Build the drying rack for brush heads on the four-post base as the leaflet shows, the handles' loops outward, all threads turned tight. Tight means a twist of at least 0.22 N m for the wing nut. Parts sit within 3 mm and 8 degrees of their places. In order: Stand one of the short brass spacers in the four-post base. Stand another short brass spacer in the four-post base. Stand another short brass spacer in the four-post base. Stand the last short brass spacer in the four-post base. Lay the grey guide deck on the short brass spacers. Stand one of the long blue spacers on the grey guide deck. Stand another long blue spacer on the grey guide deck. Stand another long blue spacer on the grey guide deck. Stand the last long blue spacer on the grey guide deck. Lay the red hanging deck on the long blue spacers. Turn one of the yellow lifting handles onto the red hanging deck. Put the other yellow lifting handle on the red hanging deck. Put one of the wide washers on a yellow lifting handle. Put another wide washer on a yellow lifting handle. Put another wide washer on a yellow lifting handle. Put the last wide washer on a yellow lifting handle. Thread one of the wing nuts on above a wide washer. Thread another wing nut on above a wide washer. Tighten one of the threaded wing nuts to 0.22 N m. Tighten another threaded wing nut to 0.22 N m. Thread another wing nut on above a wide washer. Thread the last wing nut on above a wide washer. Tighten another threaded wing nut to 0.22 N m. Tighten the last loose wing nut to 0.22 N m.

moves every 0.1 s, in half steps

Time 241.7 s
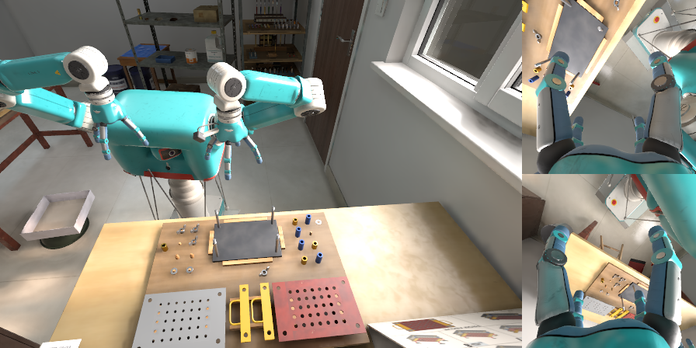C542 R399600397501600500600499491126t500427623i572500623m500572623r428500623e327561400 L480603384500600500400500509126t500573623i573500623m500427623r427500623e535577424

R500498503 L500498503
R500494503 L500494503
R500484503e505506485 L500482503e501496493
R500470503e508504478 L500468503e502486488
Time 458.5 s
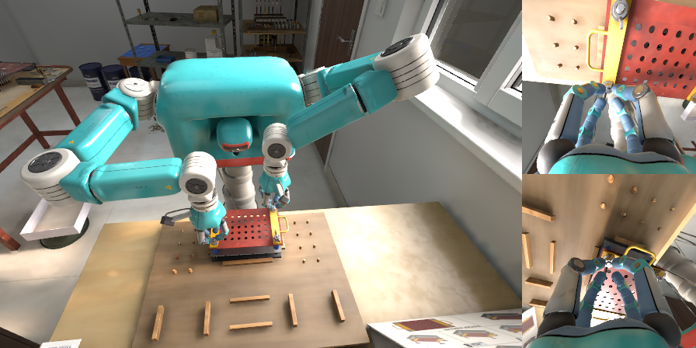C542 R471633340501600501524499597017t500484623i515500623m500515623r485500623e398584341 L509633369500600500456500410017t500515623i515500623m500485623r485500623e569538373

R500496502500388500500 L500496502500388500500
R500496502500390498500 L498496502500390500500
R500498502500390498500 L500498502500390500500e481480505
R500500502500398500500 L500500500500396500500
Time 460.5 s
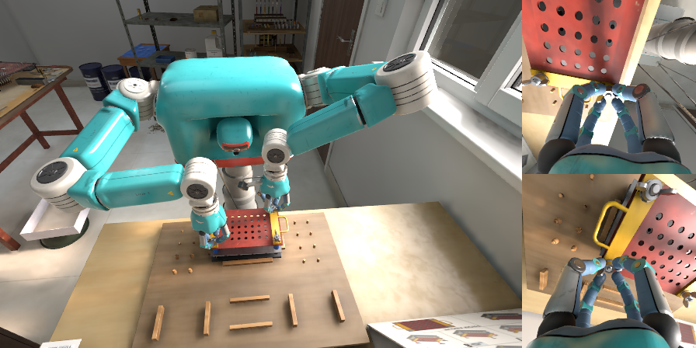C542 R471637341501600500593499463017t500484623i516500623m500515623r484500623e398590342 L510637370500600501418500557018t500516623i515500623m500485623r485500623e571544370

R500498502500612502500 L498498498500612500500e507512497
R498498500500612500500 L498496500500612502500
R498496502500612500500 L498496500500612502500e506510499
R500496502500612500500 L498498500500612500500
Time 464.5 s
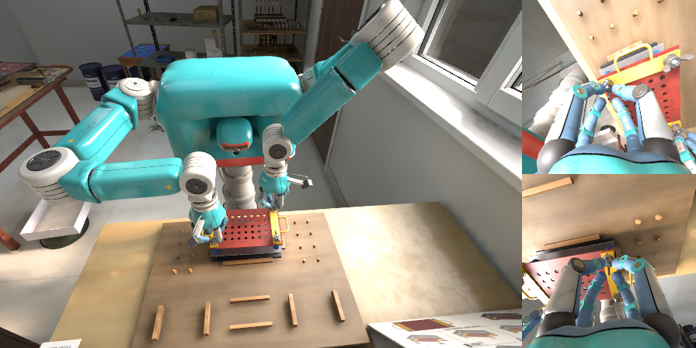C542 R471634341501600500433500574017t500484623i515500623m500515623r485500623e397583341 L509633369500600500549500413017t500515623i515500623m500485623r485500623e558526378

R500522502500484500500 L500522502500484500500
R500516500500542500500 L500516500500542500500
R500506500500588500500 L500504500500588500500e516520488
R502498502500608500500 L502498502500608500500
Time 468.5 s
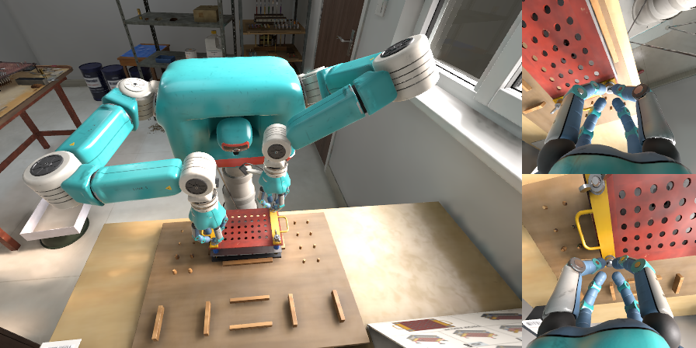C542 R471633341501600500573500431018t500484623i515500623m500515623r485500623e398586341 L509633369500600500444500583017t500515623i515500623m500485623r484500623e569538373

R500498502500390500500 L500498502500388500500e485480506
R500496500500390500500 L500498502500388500500
R500496500500388500500 L500496502500390500500e483480508
R500498502500388500500 L500496502500390500500
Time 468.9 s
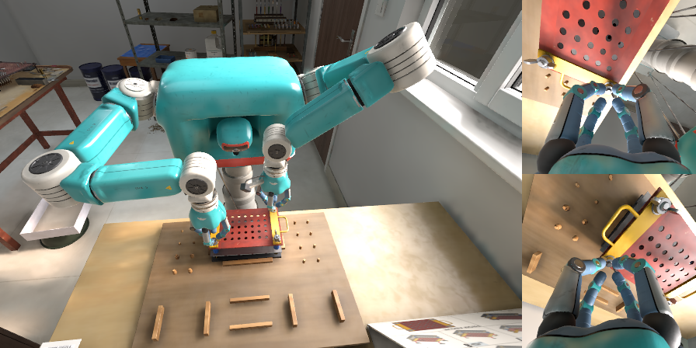C542 R471633340501600500600499508018t500484623i515500623m500516623r485500623e398584341 L509633370500600500401500514017t500515623i515500623m500485623r484500623e566534374

R500498502500388498500 L500496502500388500500e479478509
R500496502500388498500 L500498502500388500500
R500496502500388500500 L500498502500388500500
R500498502500390500500e500490500 L500498502500390500500e472476510
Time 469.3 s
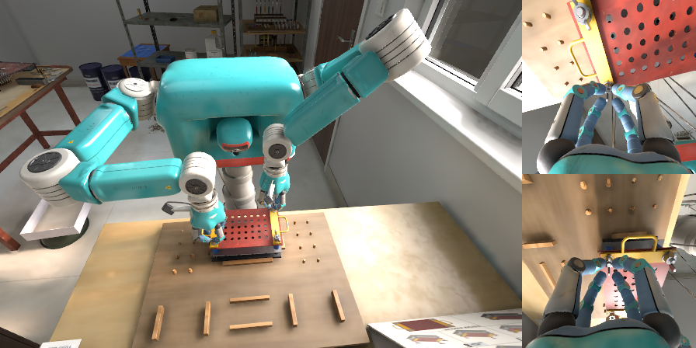C542 R471633341501600501561499579018t500484623i515500623m500516623r485500623e397584341 L509633370500600500423500436017t500515623i515500623m500485623r484500623e562530376

R500498502500390500500 L500498502500390500500
R498496502498388500500 L498496502500388498500e466472513
R500498502500388500500 L500496502502388500500
R500498502500390500500 L500498500500390500500e461472517
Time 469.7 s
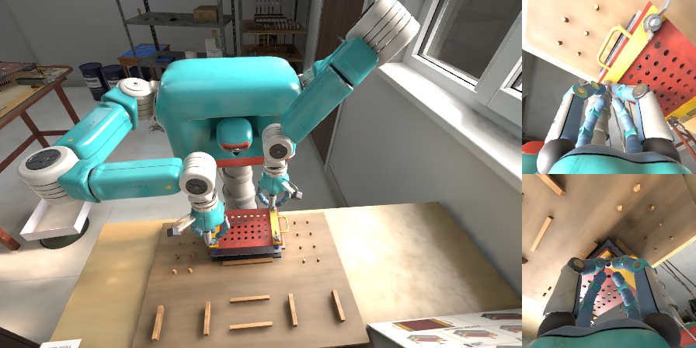C542 R470633341500600500483500599018t500484623i515500623m500516623r485500623e397582341 L509633370500600501495501400017t500515623i515500623m500485623r484500623e555524379

R502498502500388498500 L500498500500390498500
R500498502500394498500 L498498502500396498500
R500512502500436500500 L499512504500436500500
R500522500500484500500 L502524502500484500500
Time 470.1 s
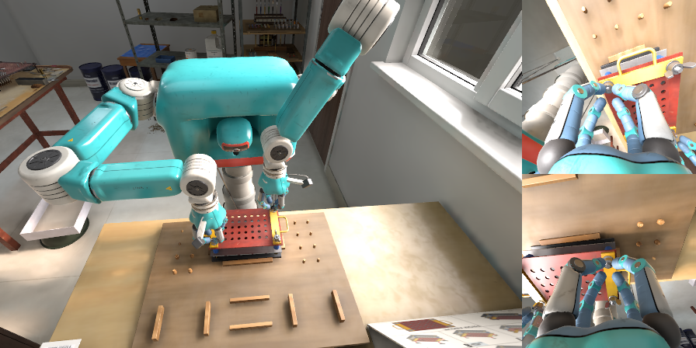C542 R471636341501600500430500572018t500484623i515500623m500516623r485500623e397582341 L509635370500600500552500415017t500515623i515500623m500485623r484500623e546519382

R500518500500542500500 L500518502500542500500
R500504502500588500500 L500504500500588500500
R500498502500608500500 L500498502500608502500
R500498502500612500500r499500500e500500500 L498498502500612502500
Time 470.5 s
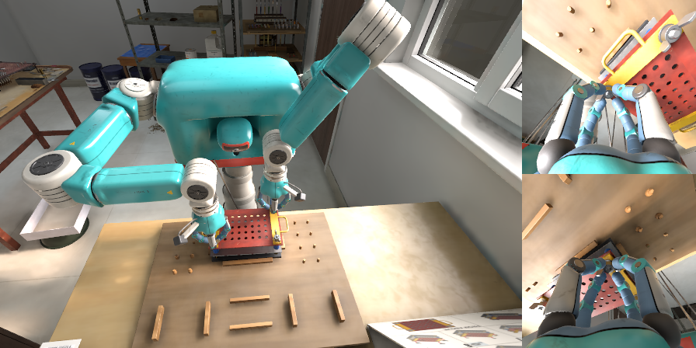C542 R471637341501600501487499599018t500484623i516500623m500516623r485500623e397585341 L510637370500600501492501400017t500515623i515500623m500485623r484500623e551524378

R500498500500612502500 L498498502500612500500
R500496500500612502500 L500496502500612500500e530522488
R500496502498612500500 L500496500500612502500
R498498502498612500500i499500500 L498498502498612502500
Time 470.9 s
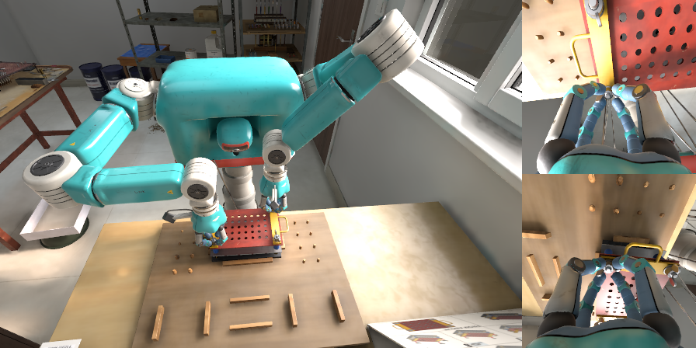C542 R471637341501600500565499576018t500484623i516500623m500516623r484500623e397585341 L509637370500600501420500440018t500515623i515500623m500484624r484500623e558530375

R500498500500610500500 L500498502498610500500
R500498500500612500500r501500499 L500498500500612500500e520522491
R498498500500612500500 L500498500500612500500
R498498502500612500500 L500498500500612500500m500501499
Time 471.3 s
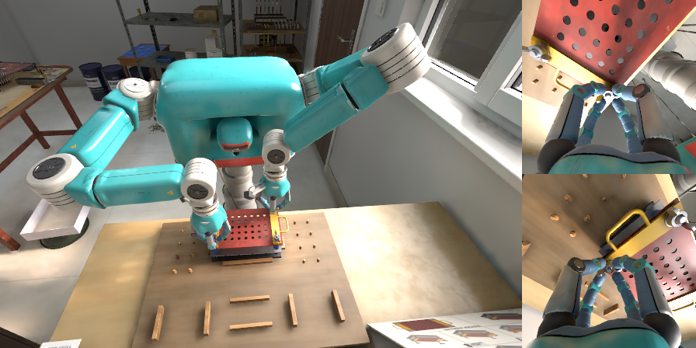C542 R471637341501600500600499504018t500484623i516500623m500516623r484500623e397588341 L509637370500600500402500518018t500515623i515500623m500484624r484500623e563534373

R500498502502612500500 L500498500500612500500e515518494
R500498502502612500500r501500500 L500498498500612502500
R498498502500612502500i498500500 L498498500500610502500e513514496
R500498502500612502500 L498496500498610500500
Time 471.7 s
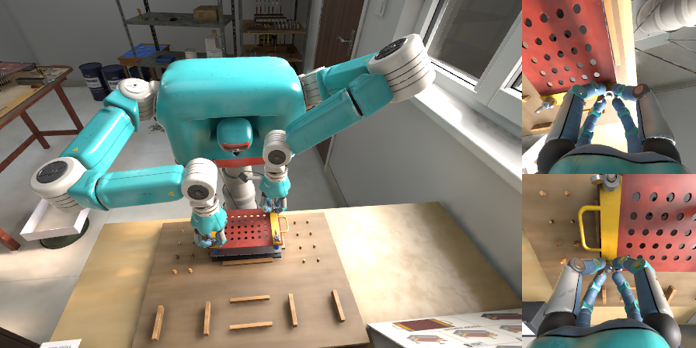C542 R471637341501600500570500428018t500484623i516500624m500516623r485500623e398590342 L510637370500600501447499585017t500515623i515500623m500485623r484500623e567538372

R500498502500612500500 L498498500498614500500
R498498502500612500500 L498498500500614500500e511516495
R500498502500612500500i499500499 L498498502500612500500
R500498502500612500500 L498496502500610500500
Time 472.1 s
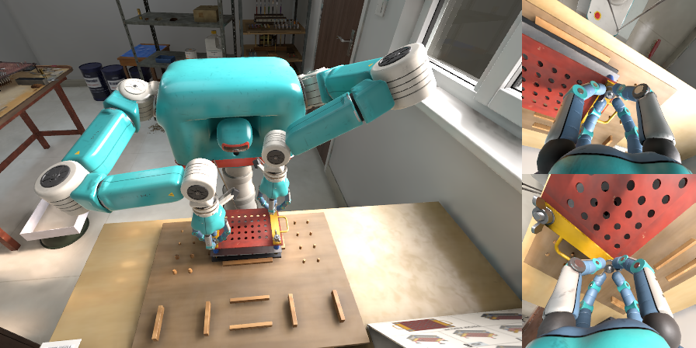C542 R471637341501600501493501400018t500484623i515500624m500516623r485500623e398593342 L509637370500600500528500596017t500516623i515500623m500485623r484500623e569542371

R500498502500612500500 L500498502500612500500e507510497
R500496502500612502500e502502500 L500498502500612500500
R498498502500612502500e498486498 L498498502500612500500t500499500m500500501
R500498500498604500500i498500499 L500498500500604500500
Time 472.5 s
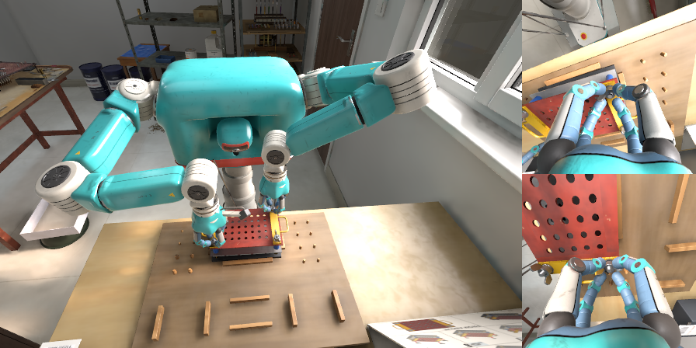C542 R471637341501600500422501438018t500484623i516500623m500516623r485500623e398593342 L509637370500600501590500544018t500516623i515500623m500485623r484500623e570544370

R500496500498564500500 L500498500500564500500
R498498502500522500500 L500498500500522500500
hold
Ri498500499
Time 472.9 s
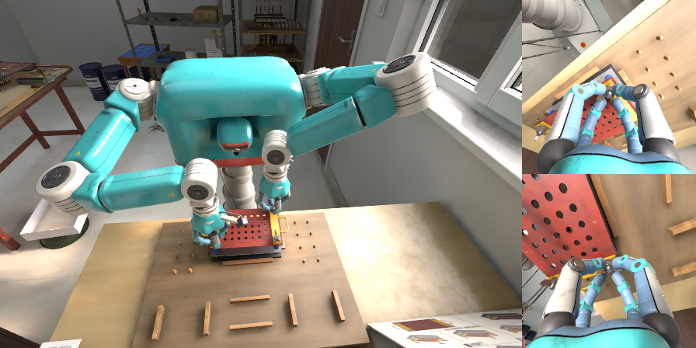C542 R471638341501600500411501453018t500484623i516500623m500516623r485500623e398593342 L510637370500600501597500526017t500516624i515500623m500485624r484500623e571545370

L498498500500500500500t500499499
hold
Lt500498499
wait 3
R500496502500502500500
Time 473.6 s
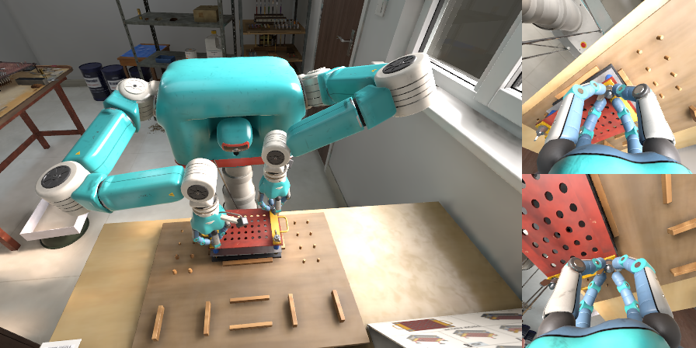C542 R471638341501600500412501453018t500484623i515500623m500516623r485500623e398593342 L509637370500600501597500526017t500516623i515500623m500485624r484500623e571545370

hold
R500494500500492500500 L500494502500494500500
R500484500500454500500 L500482500500458500500
R500472502500412500500 L500472500500420500500e498474512
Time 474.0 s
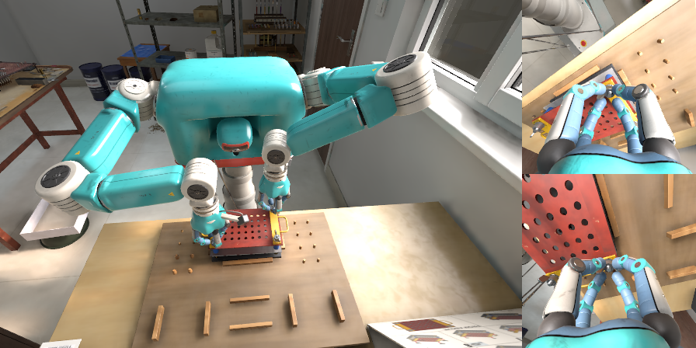C542 R471636340501600500419501441018t500484623i515500623m500516623r485500623e398592342 L509636369500600501592500538017t500515623i515500623m500485624r484500623e571544371

R500478502500394500500i499500500 L500478502500404500500e492474511
R500490502500388500500i501500500 L499490504500402500500t500501500e491482507
R500498502500388498500i501500501 L500498502500402500500e489486505
R500498502500390498500 L500498500500400500500
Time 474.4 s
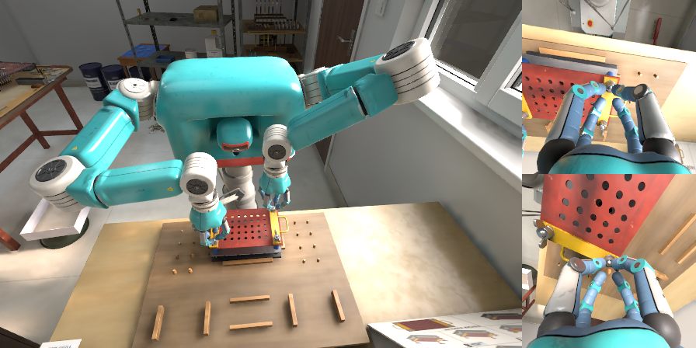C542 R471634341501600500487500401018t500484623i514500623m500516623r485500623e398589341 L509634369500600501544500590016t500515623i515500623m500485624r484500623e570539373

R498498502500390500500 L500498502500400500500
R500496500500388500500e498486498 L500498502500400498500e486486502
R500496500500388500500 L500498502500400500500
R500498502500388500500 L498498502500408500500e487484504
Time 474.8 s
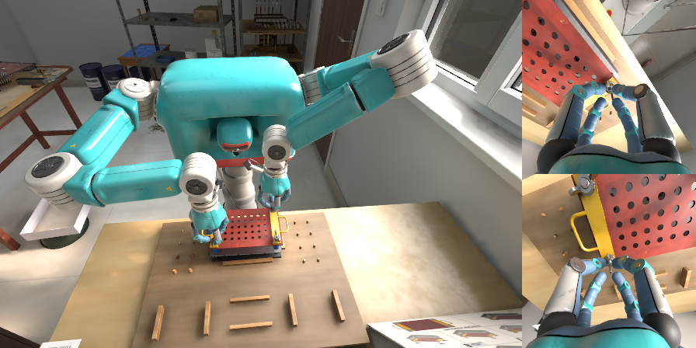C542 R470634340501600500565500424018t500484623i515500623m500516623r485500623e398586341 L509634369500600500471499596017t500515623i515500623m500485624r484500623e567536373

R499498504500388500500 L500512502500442500500
R500496502500388500500 L500524502500486500500
R500498500500388500500 L500518502500538500500
R500498500500390498500 L500504502500578500500e505512495
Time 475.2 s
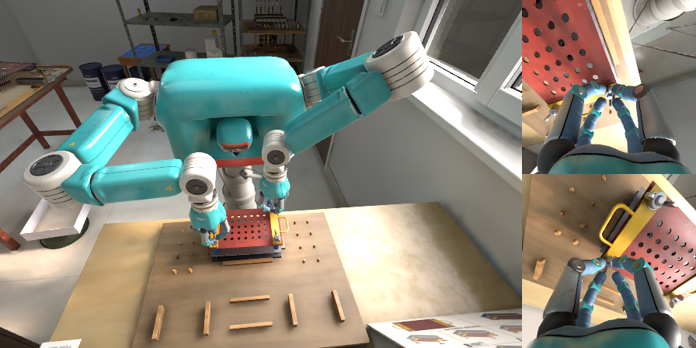C542 R471634340501600500600499497018t500484623i515500623m500516623r485500623e398585341 L509637369500600501458499591017t500515623i515500623m500485624r484500623e566538372

R500496502500388498500 L500496500500596500500
R500496502500388500500 L500496500500600500500r501500500
R500498500500390500500e502488498 L500498500500600502500e508510497
R500498502500390500500 L500498500498600502500
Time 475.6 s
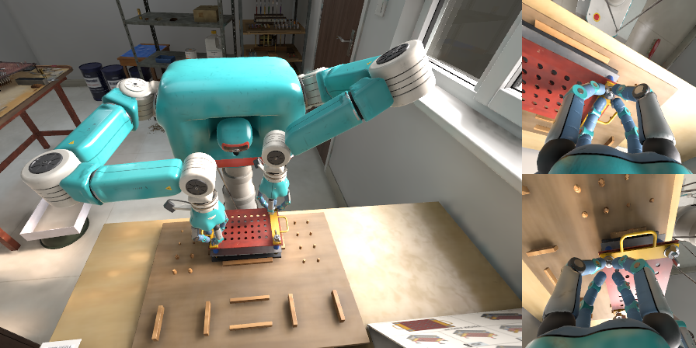C542 R471634340501600501569499572018t500484623i515500623m500516623r485500623e397584341 L509637370500600501530499595017t500515623i515500623m500485624r484500623e568540371

R498498502500388500500 L500496500498600500500r501500500
R500498502500388500500 L500496498500598500500
R502498500500388498500 L498498498500598500500e505510497
R500498502500388498500 L498496500500586500500
